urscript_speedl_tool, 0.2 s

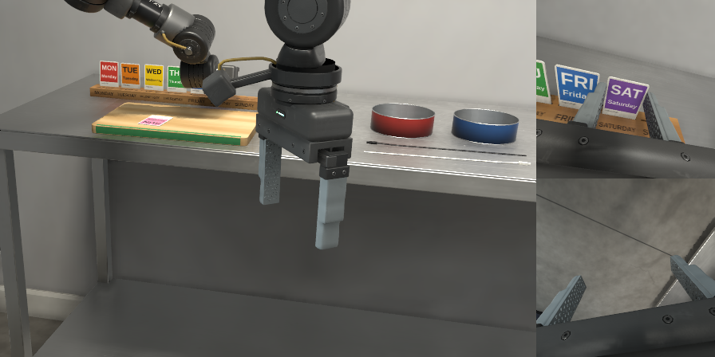R 40 267 635, 0 100 0, -45 0 89, 110. L -96 332 1621, 18 25 95, 98 -1 -18, 49. Base. Camera 400, 1 34 94, 100 -4 0

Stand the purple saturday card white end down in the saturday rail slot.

speedl(in_tool([0.000, 0.000, 0.000, 0.00, 0.00, 0.00]), a=5) # right
rq_move(0) # right
speedl(in_tool([0.000, 0.002, 0.000, 0.00, 0.00, 0.00]), a=5) # left
rq_move(107) # left
set_base([0.000, 0.000, 0.00])
